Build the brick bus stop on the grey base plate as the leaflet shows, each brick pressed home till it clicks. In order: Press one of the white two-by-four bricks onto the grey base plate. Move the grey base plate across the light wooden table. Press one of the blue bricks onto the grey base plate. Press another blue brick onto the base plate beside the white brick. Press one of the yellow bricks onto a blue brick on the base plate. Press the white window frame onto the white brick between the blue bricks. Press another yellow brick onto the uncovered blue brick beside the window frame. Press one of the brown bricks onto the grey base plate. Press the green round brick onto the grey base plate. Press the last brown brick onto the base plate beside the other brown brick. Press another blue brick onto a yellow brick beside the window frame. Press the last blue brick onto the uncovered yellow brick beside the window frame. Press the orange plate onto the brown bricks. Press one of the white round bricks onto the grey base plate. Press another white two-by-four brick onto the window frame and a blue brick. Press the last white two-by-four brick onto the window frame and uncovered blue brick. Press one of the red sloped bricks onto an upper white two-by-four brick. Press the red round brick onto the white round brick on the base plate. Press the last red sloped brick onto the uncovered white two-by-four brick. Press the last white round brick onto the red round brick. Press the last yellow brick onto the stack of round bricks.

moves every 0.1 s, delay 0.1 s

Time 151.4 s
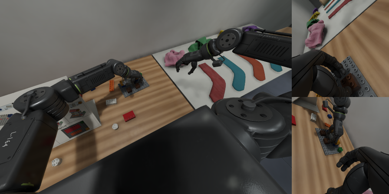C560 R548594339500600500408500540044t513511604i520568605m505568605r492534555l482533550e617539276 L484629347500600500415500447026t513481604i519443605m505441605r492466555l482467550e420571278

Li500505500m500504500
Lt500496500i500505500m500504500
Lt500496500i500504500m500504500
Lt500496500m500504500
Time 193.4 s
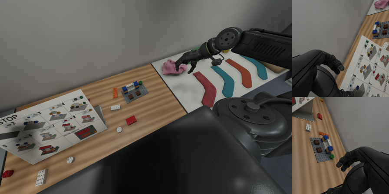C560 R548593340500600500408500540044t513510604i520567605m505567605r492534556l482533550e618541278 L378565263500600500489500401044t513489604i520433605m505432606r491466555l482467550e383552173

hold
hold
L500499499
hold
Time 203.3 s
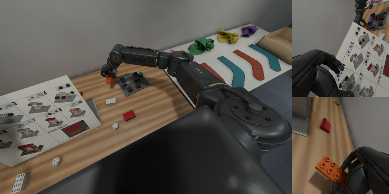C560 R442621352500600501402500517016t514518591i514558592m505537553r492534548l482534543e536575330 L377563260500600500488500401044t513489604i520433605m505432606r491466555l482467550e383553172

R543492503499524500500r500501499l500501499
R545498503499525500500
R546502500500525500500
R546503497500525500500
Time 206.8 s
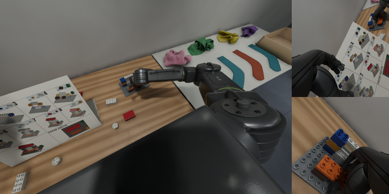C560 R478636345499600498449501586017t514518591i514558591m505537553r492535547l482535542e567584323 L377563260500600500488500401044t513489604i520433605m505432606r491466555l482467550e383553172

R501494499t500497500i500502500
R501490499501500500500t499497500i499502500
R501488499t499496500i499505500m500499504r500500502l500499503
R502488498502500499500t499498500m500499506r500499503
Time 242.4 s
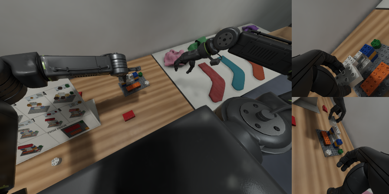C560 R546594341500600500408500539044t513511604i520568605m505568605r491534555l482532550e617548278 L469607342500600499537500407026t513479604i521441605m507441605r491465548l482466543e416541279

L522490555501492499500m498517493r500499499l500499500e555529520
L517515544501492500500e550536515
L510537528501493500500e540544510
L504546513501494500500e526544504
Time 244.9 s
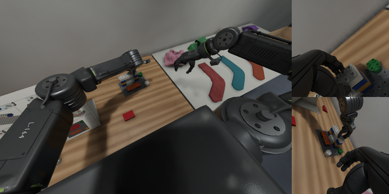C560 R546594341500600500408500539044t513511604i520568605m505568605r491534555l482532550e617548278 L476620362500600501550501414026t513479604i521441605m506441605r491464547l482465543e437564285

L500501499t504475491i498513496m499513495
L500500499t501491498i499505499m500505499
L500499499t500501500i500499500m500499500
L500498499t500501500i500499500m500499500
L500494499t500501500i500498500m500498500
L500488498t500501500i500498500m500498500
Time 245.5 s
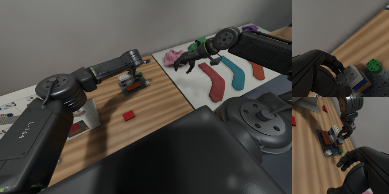C560 R546594341500600500408500539044t513511604i520568605m505568605r491534555l482532550e617548278 L476620362500600501550501414029t513481605i521439605m506439605r491464547l482465543e438564285

L499484498499500500500t500506500i500495500m500495500r500500501l500501501
L499483498r500502503l500500502
Lt500504500i500498500m499498500r500501505l500501503
L500493499i499500500r500501503l501503503
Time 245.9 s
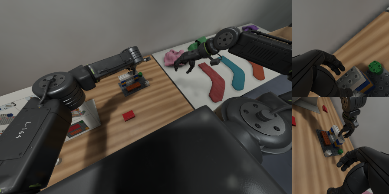C560 R546594341500600500408500539044t513511604i520568605m505568605r491534555l482532550e617548278 L476616362500600500550500414038t513486605i521435605m506435605r491465548l482465544e437562285

Lr500500502l501502504
Lr500500502
Ll500500502
Lr500500502
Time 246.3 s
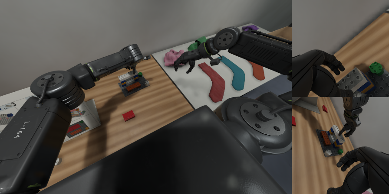C560 R546594341500600500408500539044t513511604i520568605m505568605r491534555l482532550e617548278 L476615362500600500550500414040t513487605i520435605m505434605r492466553l482467548e437561285

Lt500497500i500503500m500503500r500500502l500500501
Lt500495500i500505500m500505500
Lt500495500i500505500m500505500
Lt500495500i500505500m500505500r500500501
Lt500496500i500505500m500505500
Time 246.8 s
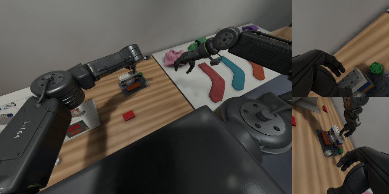C560 R546594341500600500408500539044t513511604i520568605m505568605r491534555l482532550e617548278 L476615362500600500550500414030t513482605i520440605m505439605r492466555l482467550e437561285

Lt500496500i500505500m500505500
Lt500496500i500505500m500505500
Lt500495500i500505500m500506500
Lt500495500i500505500m500506500
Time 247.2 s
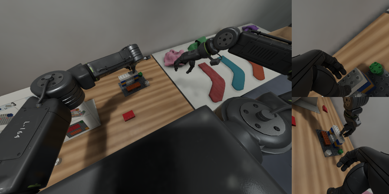C560 R546594341500600500408500539044t513511604i520568605m505568605r491534555l482532550e617548278 L476615362500600500550500414020t513478605i520446605m505446606r492466556l482467550e437561285

Lt500495500i500506500m500506500
Lt500495500
Lt500495500
Lt500496499i500502499m500503499
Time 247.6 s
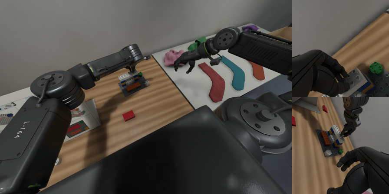C560 R546594341500600500408500539044t513511604i520568605m505568605r491534555l482532550e617548278 L476615362500600500550500414007t513472605i520452606m505452606r492466556l482467550e437561285

Lt500491497i499505498m500505498r500500498l500500499
Lt500499500i501500500m500500499r500501500l500500501
Li500499501m500498501
Lm500497501r500500501
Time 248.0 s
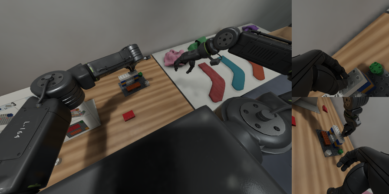C560 R546594341500600500408500539044t513511604i520568605m505568605r491534555l482532550e617548278 L476615362500600500550500414000t513467604i520454605m505455604r492467555l482467550e437561285

L499501499i500499500
L499503499
L500508499
L500512499
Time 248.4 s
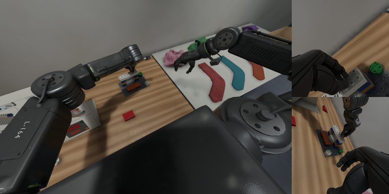C560 R546594341500600500408500539044t513511604i520568605m505568605r491534555l482532550e617548278 L476615362500600500550500414003t513469604i520453605m505453605r492466556l482467551e437561285

L500514499
L500516498
hold
L500512499i500499501
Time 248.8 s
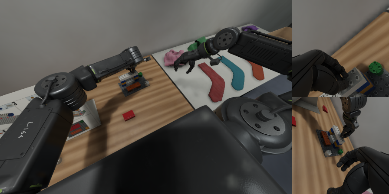C560 R546594341500600500408500539044t513511604i520568605m505568605r491534555l482532550e617549279 L476617363500600501550501414003t513468604i520453605m505453605r492466556l482467551e438563286

L499504499
L499494499m500500501
L499485499e497488501
L500478498
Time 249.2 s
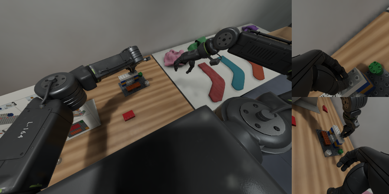C560 R546594341500600500408500539044t513511604i520568605m505568605r491534555l482532550e617548279 L476617363500600500550500414003t513469604i520453605m505453605r492466556l482467551e438563285

L500479497
hold
hold
hold
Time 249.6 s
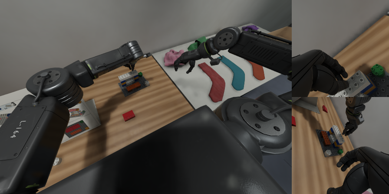C560 R546594341500600500408500539044t513511604i520568605m505568605r491534555l482532550e617548278 L476611362500600500550500414003t513469605i520453606m505453606r492466556l482467551e437559285

hold
hold
R496501496501496500500t500497500i500503500m500503500 L493495490500501500500
R491502493501492500500t500492500i500508500m500508500 L485491480500503500500
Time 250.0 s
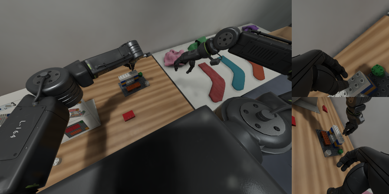C560 R546594340500600500408500539044t513511604i520568605m505568605r491534555l482532550e617548278 L476611362500600500550500414003t513469605i520453606m505453606r492466556l482467551e437559285

R485505490500486500500 L475485467501505500500e452485489
R480507487500482500500 L467482457500507500500e441470483
R476509484500478500500 L461479448500508500500e439454477
R474510483500476500500 L458478443499509500500e441442470
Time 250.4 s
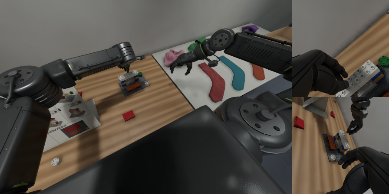C560 R541595338500600500403500525059t513504604i520575605m505576605r491534555l482532550e617549281 L469607353500600501545501411003t513469605i520453606m505453606r492466556l482467551e424555282

R474510482500475500500 L456477440499509500500e444437462
R474510482500475500500 L455477438498509500500e448442456
R473511482500474500500 L455477438498509500500e449456450
R473511482500474500500 L456477438498509499500e449469444
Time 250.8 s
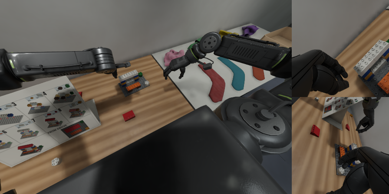C560 R533599333500600500400500498060t513503604i520576605m505576605r491534555l482532550e614550288 L456600335500600502536502407003t513469605i520453606m505453606r492466556l482467551e406537272

R473511482500474500500 L456476439498510500500
R473511482500475500500 L456476439498510500500
R473511482500475500500 L455476440499510500500
R473510482500475500500 L454476441499510500500e459495418
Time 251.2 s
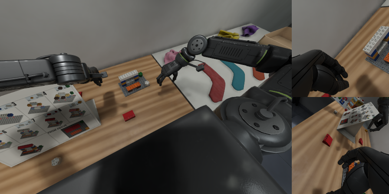C560 R525603327500600500405500470060t513503604i520576605m505576605r491534555l482532550e610551297 L442592317500600501526501404003t513469605i520453606m505453606r492466556l482467551e390528253

R473510482500474500500 L452476444499510500500e464505413
R473510482500474500500 L450475446499510500500e471513409
R473511482500474500500 L448475449499510500500
R473511482500475500500 L445475451499510500500
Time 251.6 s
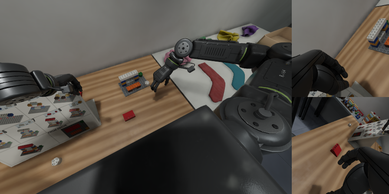C560 R517606322500600500417500444060t513503604i520576605m505576605r491534555l482532550e603553307 L427585300500600501516501401003t513469605i520453606m505453606r492466556l482467551e378529227

R474511482500475501500 L444475453499510500500
R474510482500475501500 L443474454500510500500
R474511482500475500500 L443474455500510500500
R474511482500474500500 L443474455500510500500
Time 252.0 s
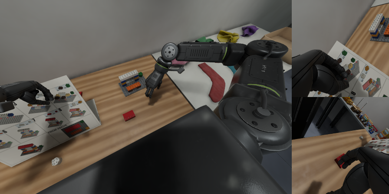C560 R510610318500600500433500426060t513503604i520576605m505576605r491534555l482532550e593556316 L411578287500600500507500400003t513469605i520453606m505453606r492466556l482467551e375538198

R474511483500474500500e458507526 L443474454499510500500
R473511483500474500500e458506524 L444474454499510500500
R474510483500475500500e455499523 L446475456500509500500
R474510482500475501500e453495521 L450477459500509500500
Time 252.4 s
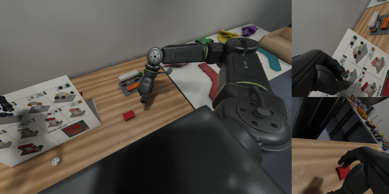C560 R501613312500600499456500410060t513503604i520576605m505576605r491534555l482532550e581559324 L394570273500600500496500400003t513469605i520453606m505453606r492466556l482467551e379549180

R474511482500475501500e450488520 L458481466
R474511482500474501500e447486518 L468485473499505501500e505502488
R475511483501474500500e444484515 L480489483e502497494
R475510483501474500500e444487512
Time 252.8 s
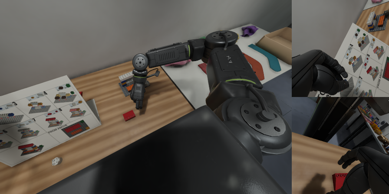C560 R492617306500600499486499401060t513503604i520576605m505576605r491534555l482532550e566557331 L379563262500600500488500401003t513469605i520453606m505453606r492466556l482467551e383554174

R475511483501475500500e443487508 Le500498499
R475511483500475500500e440485505
R475511483500475500500e441487501
R476513484500475500500e442490497 L501500499
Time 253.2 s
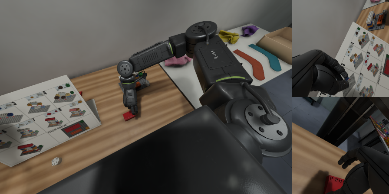C560 R483621301501600500514500401060t513503604i520576605m505576605r491534555l482532550e547552334 L377562260500600500487500401003t513469605i520453606m505453606r492466556l482467551e383553173

R478514485500476501500e446494494
R481516487500478501500e452498492
R486517490500483501500
R492517493500488500500
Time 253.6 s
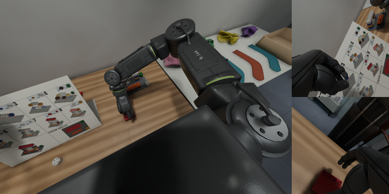C560 R476626296500600499539499408060t513503604i520576605m505576605r491534555l482532550e530550333 L377563260500600500487500401003t513469605i520453606m505453606r492466556l482467551e383553173

R496512496
R499507498
hold
R501501500500499501500
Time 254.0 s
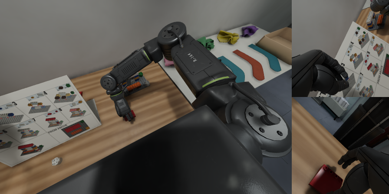C560 R475629295501600499546499411060t513503604i520576605m505576605r491534555l482532550e524552331 L377562260500600500487500401003t513469605i520453606m505453606r492466556l482467551e383553173

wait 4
R501499499
L502499500
L503499500
hold
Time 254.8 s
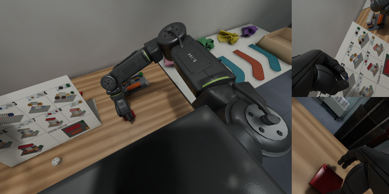C560 R474630295500600499547499412060t513503604i520576605m505576605r491534555l482532550e524552331 L377562260500600500487500401003t513469605i520453606m505453606r492466556l482467551e383553173

hold
hold
hold
R501510500
R501520500501501500500
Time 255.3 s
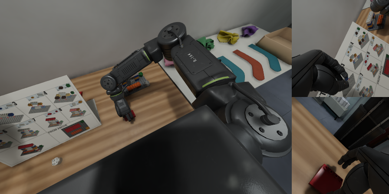C560 R474630295500600499547499412060t513503604i520576605m505576605r491534555l482532550e524552331 L377562260500600500487500401003t513469605i520453606m505453606r492466556l482467551e383553173

R502527500
R502527499e493514497
R501519499e496510498
R501511499e495506498
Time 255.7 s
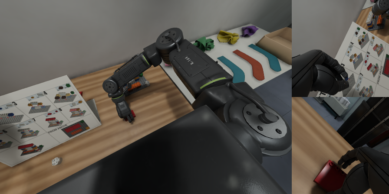C560 R474637295500600500546500411060t513503604i520576605m505576605r491534555l482532550e523557331 L377562260500600500487500401003t513469605i520453606m505453606r492466556l482467551e383553173

hold
hold
hold
hold
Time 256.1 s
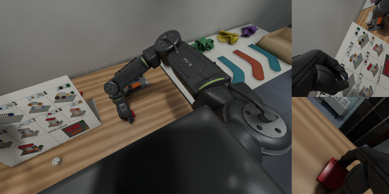C560 R474639295500600500546500411060t513503604i520576605m505576605r491534555l482532550e522558331 L377562260500600500487500401003t513469605i520453606m505453606r492466556l482467551e383553173

Rt500507500i500493500m500494500
Rt500512500i500487500m500489500
Rt500513500i500487500m500488500
Rt500511500i500495500m500489500
Rt500499500i500501500m500496500
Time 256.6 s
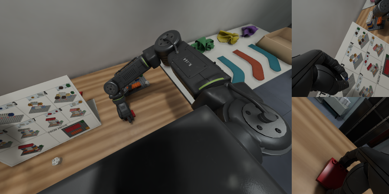C560 R474639295500600500546500411046t513508604i520566605m506567605r491534555l482532550e522558331 L377562260500600500487500401003t513469605i520453606m505453606r492466556l482467551e383553173

Rt500504500i500498500m499500500
Rt500509500i500496500m500498500r500500498l501501498
Rt501512499i499494500m500497500
Rr500500497
Ri499493499m500495499l500500498
R501501500t500511499m500494499r500500498
R501500500
